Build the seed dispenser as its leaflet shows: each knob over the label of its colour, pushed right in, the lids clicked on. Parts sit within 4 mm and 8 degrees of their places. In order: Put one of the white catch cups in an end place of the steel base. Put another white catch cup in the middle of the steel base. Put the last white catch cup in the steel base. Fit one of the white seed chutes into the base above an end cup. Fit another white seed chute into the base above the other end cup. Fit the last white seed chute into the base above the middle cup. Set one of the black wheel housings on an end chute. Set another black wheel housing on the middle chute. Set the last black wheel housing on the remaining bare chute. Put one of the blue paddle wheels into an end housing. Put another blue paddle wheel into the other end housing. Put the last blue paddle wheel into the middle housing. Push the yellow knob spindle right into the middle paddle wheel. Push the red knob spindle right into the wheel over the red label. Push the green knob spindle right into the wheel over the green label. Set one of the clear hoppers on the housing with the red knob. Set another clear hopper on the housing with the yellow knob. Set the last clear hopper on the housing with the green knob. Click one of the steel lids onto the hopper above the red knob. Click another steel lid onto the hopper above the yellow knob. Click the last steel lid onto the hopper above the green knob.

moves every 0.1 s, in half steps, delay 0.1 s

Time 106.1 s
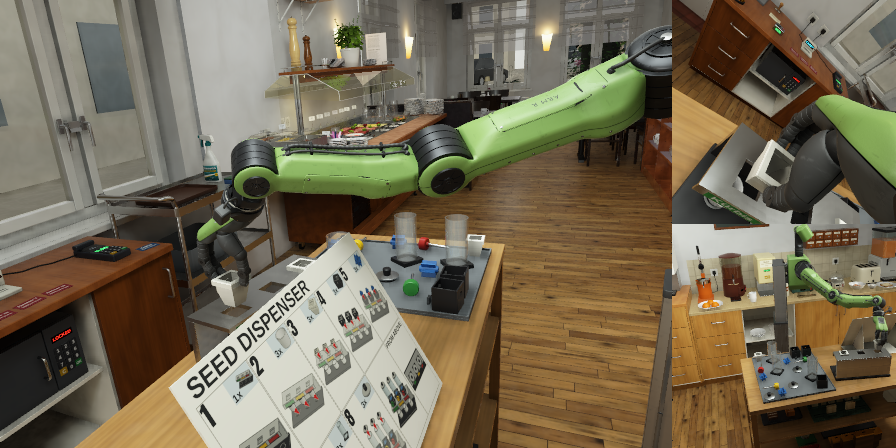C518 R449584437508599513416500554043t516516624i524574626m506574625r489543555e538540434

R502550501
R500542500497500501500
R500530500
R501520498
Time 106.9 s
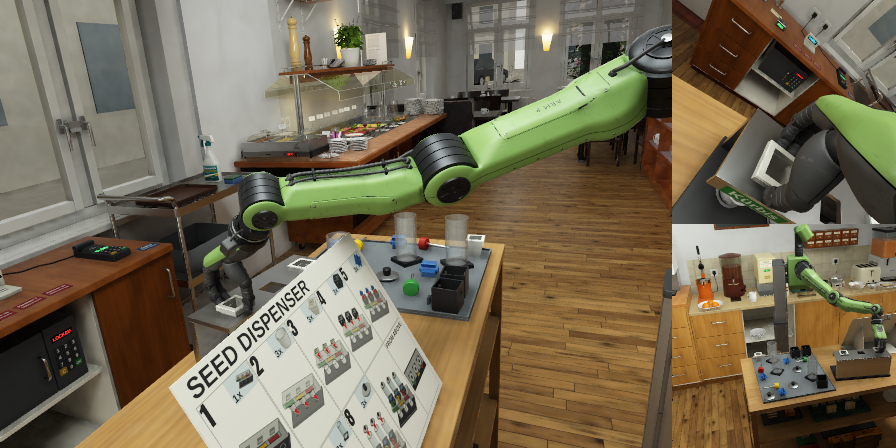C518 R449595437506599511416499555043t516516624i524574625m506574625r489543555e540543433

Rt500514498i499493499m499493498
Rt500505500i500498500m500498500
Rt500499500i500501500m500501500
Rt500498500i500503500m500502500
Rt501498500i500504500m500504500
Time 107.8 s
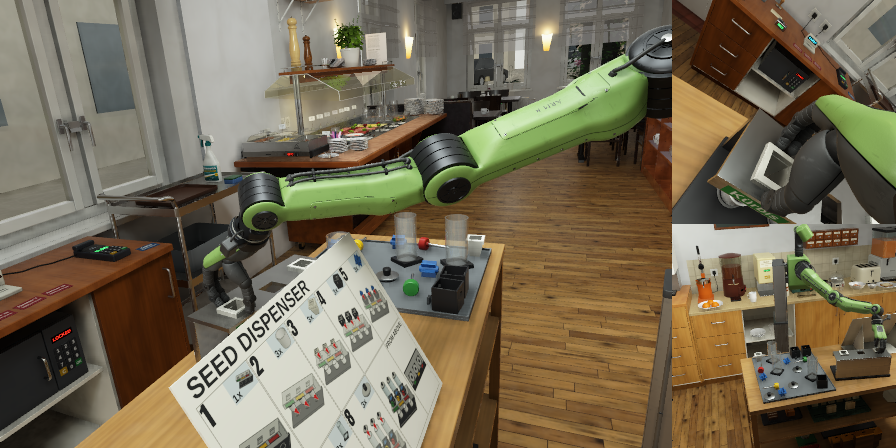C518 R449596437506599511416499555054t516511624i524578625m506580626r489542556e540543433

Ri500507500r500499506
R502502501r500499505
R502492501t499500500r500499504
R500482500i499500500
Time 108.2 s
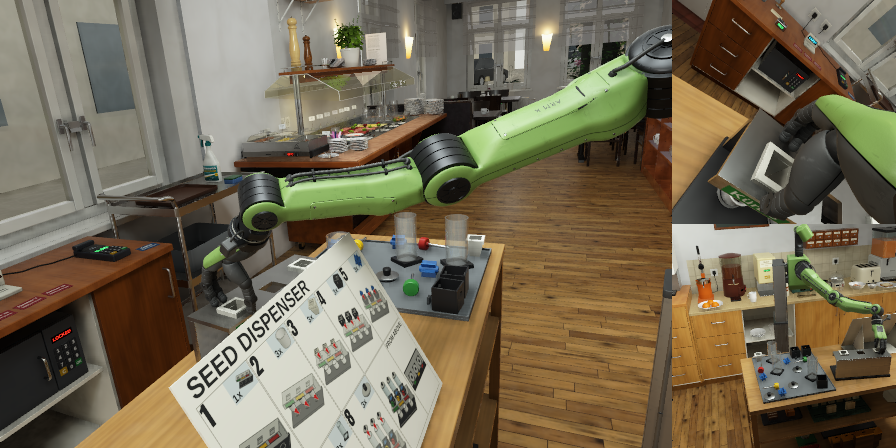C518 R449596437506599511416499555064t516508624i524589625m506585625r490540564e540543433

R500464500i500497500
R501452498503502499500i500495500e497488507
R503448499e496496509
R502460501
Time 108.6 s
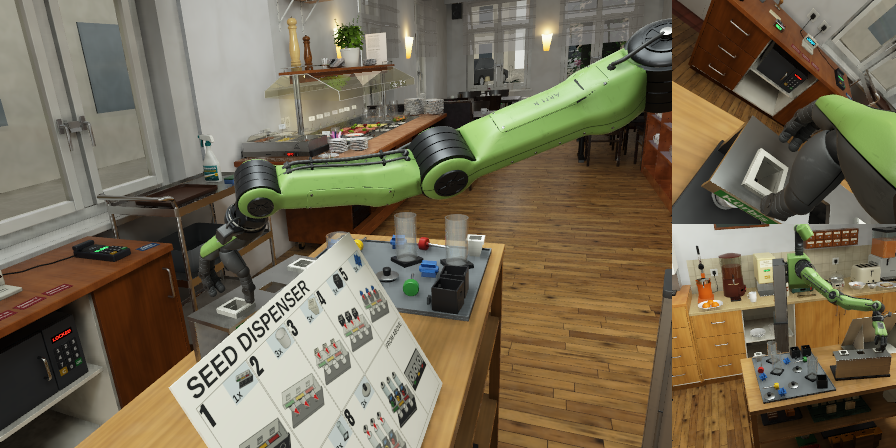C518 R449588437507599512417499555062t515508624i524587625m506585625r490540566e539541434

R497472501i500499500
R500492500
hold
hold
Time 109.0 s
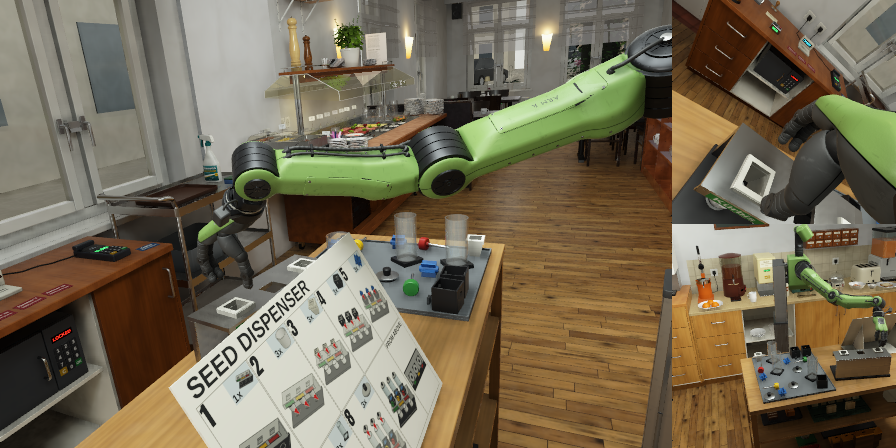C518 R449584437507599512417499556062t515508624i524585625m506585625r490540566e539540434

B500500498
B500500493
B500500484
B500500474
R501500503 B500500464
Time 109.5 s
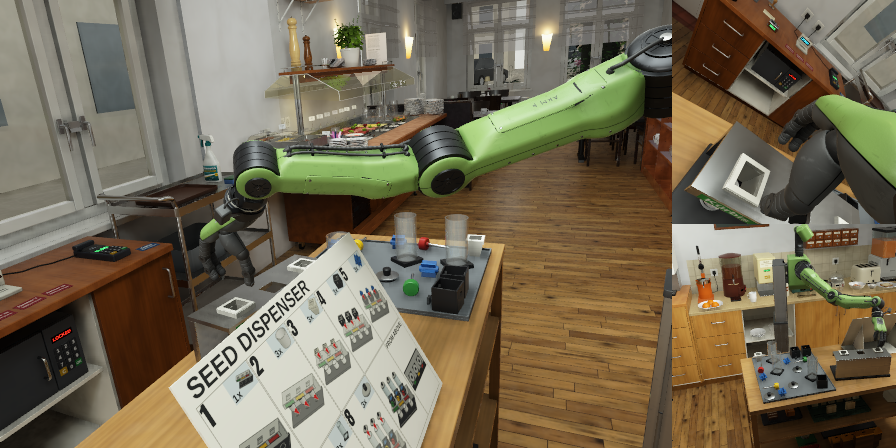C518 R449584441508599512418499557062t515508624i524585625m506585625r490540566e539540437

R500500504 B500500456
B500500450
B500500443
R500498500 B500500437
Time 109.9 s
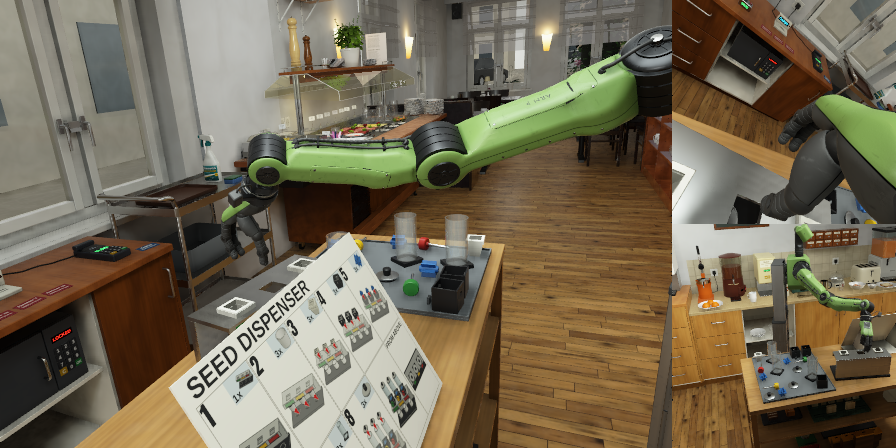C518 R453584467509599511425499567062t515508624i524585625m506585625r490540566e542540452

B500500430
R501498503 B500500426
R501500503 B500500421
B500500417
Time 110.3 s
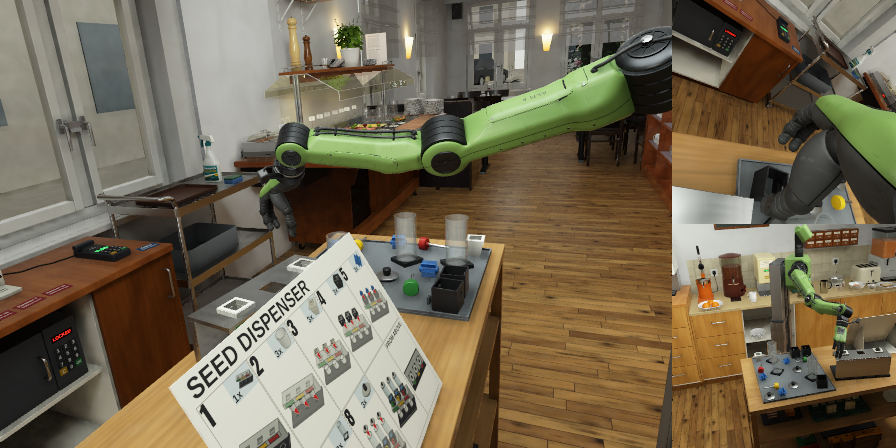C518 R467584508511599509440499580062t515508624i524585625m506585625r490540566e550540475

B500500415
B500500414
B500500414
B499500414
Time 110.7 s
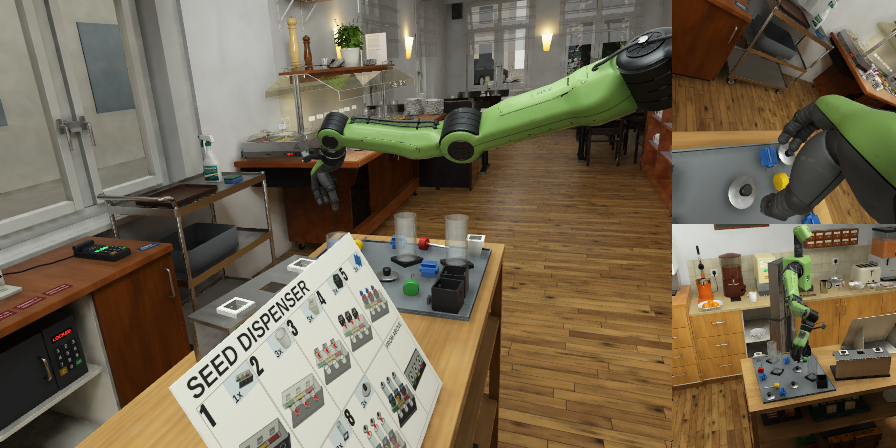C518 R494584553513599506461499592062t515508624i524585625m506585625r490540566e567540501

B499500416
R503498499 B500500418
B500500421
B500500426
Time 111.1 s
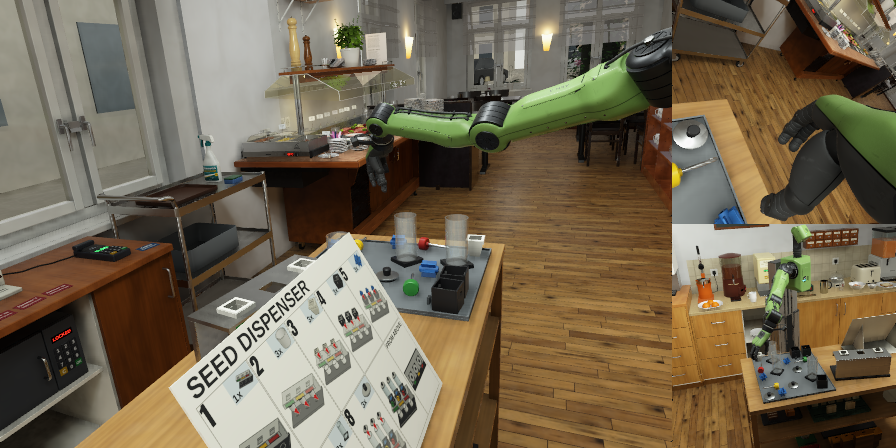C518 R536584594514599502488499599062t515508624i524585625m506585625r490540566e596540526

R499500497 B500500431
B500500437
B500500444
R499498497 B500500451
